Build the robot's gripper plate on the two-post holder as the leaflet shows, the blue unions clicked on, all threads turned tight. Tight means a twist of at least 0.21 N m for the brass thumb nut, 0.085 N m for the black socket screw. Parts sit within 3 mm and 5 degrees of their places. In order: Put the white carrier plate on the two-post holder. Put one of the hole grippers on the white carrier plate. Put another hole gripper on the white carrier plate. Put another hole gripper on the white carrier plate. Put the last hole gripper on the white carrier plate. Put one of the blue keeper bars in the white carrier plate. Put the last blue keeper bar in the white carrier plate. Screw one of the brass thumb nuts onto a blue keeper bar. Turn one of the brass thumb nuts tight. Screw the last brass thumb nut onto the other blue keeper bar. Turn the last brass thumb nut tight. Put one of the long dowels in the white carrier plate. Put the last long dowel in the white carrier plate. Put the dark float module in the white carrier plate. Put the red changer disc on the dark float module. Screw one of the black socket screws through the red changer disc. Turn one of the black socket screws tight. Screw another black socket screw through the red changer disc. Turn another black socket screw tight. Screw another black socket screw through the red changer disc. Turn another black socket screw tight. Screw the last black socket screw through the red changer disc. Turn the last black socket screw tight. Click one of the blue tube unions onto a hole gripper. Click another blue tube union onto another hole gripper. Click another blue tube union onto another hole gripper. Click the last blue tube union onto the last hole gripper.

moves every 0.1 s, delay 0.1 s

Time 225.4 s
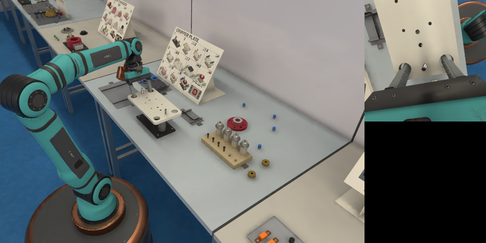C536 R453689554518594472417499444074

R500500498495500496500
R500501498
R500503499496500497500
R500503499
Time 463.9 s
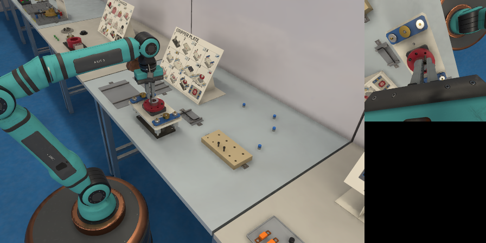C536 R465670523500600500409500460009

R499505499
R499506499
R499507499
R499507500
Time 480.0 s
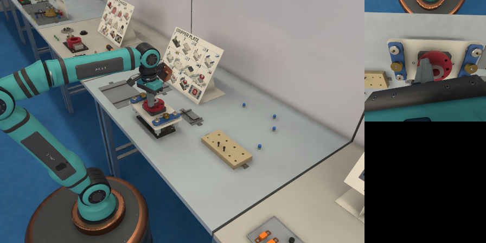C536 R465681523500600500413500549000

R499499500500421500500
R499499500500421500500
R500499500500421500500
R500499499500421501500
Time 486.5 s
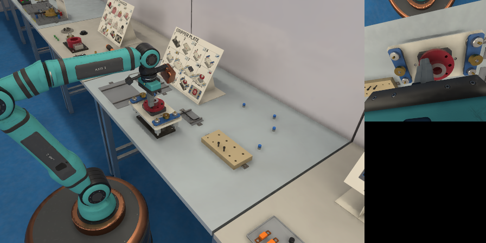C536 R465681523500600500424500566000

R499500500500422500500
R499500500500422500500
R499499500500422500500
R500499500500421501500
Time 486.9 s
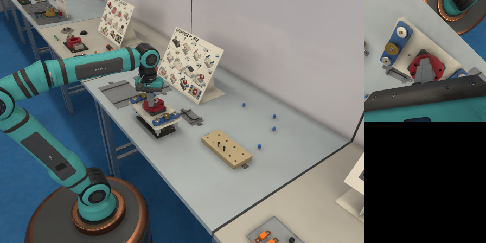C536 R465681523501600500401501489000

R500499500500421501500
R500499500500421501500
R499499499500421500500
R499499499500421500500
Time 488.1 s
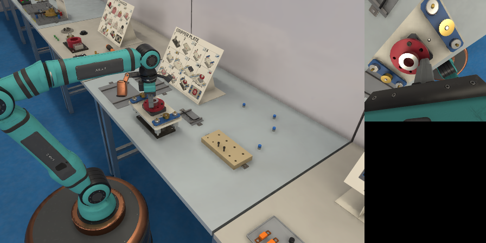C536 R465682523500600500494500400000

R499503500500578500500
R499503500500580500500
R499503500501580500500
R498503500501580500500
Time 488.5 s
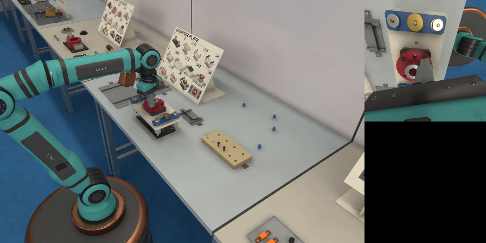C536 R466682523500600499423500436000

R498503500501580500500
R498503500500580500500
R498503500500580500500
R498503500500580500500
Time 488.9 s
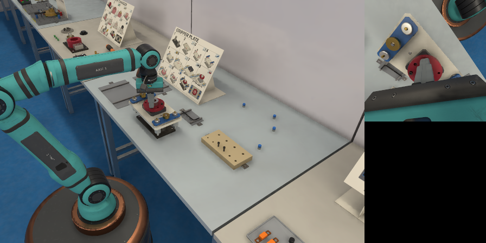C536 R466682523500600500401500513000

R498503500501580500500
R498503501501580500500
R498503501501580500500
R498503501500580500500
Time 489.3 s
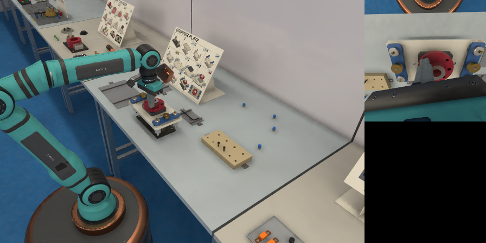C536 R466682523500600500443500582000

R498503501500580500500
R498503501500580500500
R498503501500580500500
R498503501500580500500
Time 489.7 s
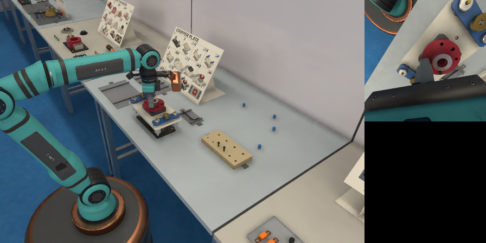C536 R466682523500600500523500597000

R498503501500580500500
R498503501500580500500
R498503501500580501500
R498503501500580501500
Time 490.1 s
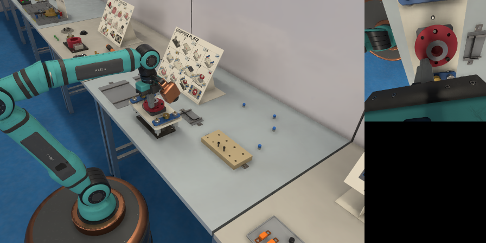C536 R465682523501600500587499549000

R499503501500580501500
R499503501500580500500
R499503501500580500500
R499503501501576500500
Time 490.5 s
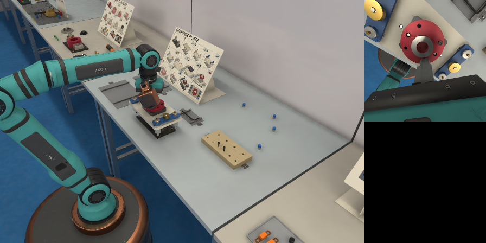C536 R465682523501600500595499468000

R499503501501557501500
R499503501501535501500
hold
hold
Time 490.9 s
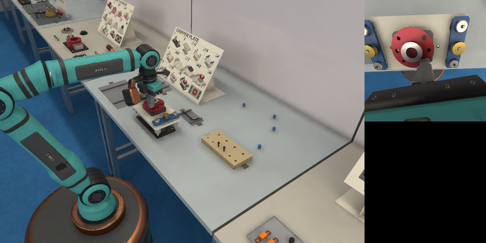C536 R465682523500600500569500427000

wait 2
R499500501
R499497501500496500500
R499496501500477500500
R499496501500455500500
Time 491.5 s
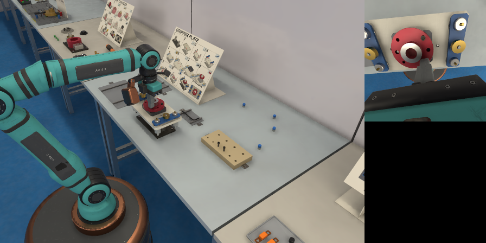C536 R465682523500600500569500428000

R499497500500436500500
R499498500500427500500
R499499499500423500500
R499499499500422500500
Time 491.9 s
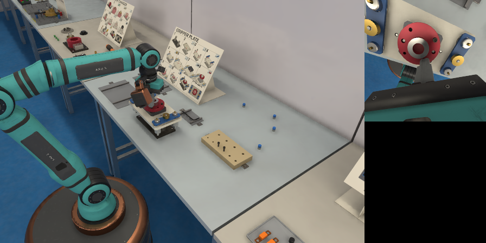C536 R465682523500600500598500482000

R499499499500421500500
R499499500500421500500
R499499500500421499500
R499499500500421499500
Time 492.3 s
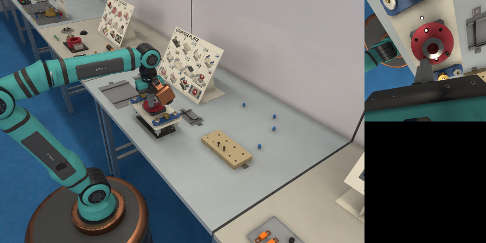C536 R465682523499600500579501561000

R499499500501421500500
R499499500500421500500
R500499500500421500500
R500499499500421500500
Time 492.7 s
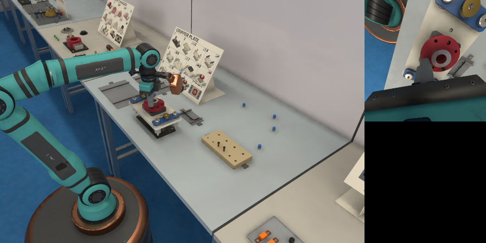C536 R465681523500600499508501600000

R499499499501421500500
R499499499501421500500
R499499500501421500500
R499499500500422500500
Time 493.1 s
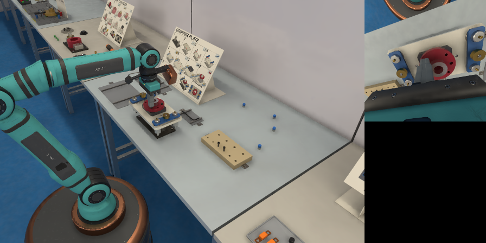C536 R465681523500600500432500573000

R500500500500422500500
R500500500500421500500
R500500500500421500500
R499499500500421500500
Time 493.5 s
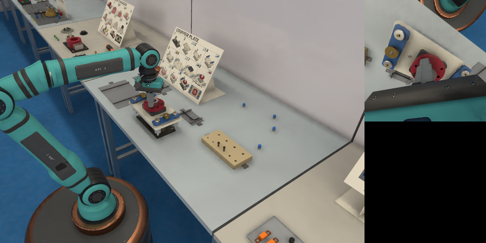C536 R465682523500600500400500499000

R499499499500421500500
R499499499499421500500
R500499499499421500500
R500499500499421500500
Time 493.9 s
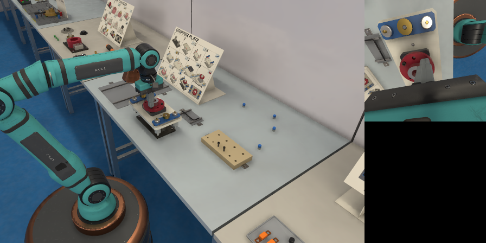C536 R465682523501600500434501425000

R500499500499422501500
R499500500500425501500
R499503500500445500500
R499506500500467500500
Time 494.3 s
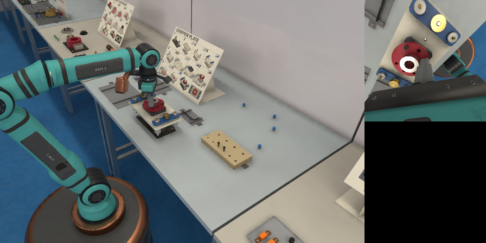C536 R465682523500600500509500400000

R499508500
R499507500499499500500
R499508500500522500500
R500508500500546500500
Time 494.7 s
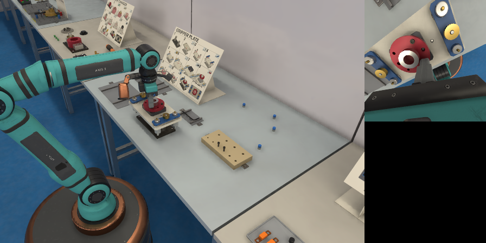C536 R465682523500600500527500404000

R499508500500565500500
R499508500500575501500
R499508500500578501500
R499508500500579501500
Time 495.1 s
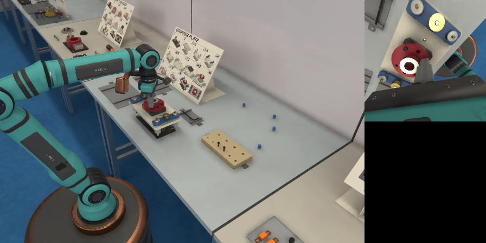C536 R465682523501600500465500406000

R499508500500580500500
R498508500501580500500
R498508500501580500500
R498507500501580500500
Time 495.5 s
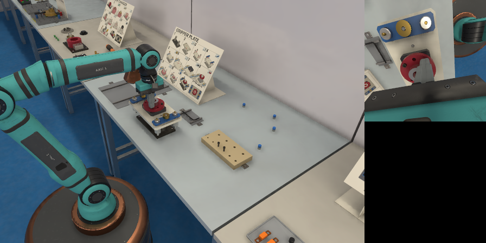C536 R466682523501600500407501463000

R498507500501580501500
R498507500501580501500
R497507500500580501500
R497507501500580501500
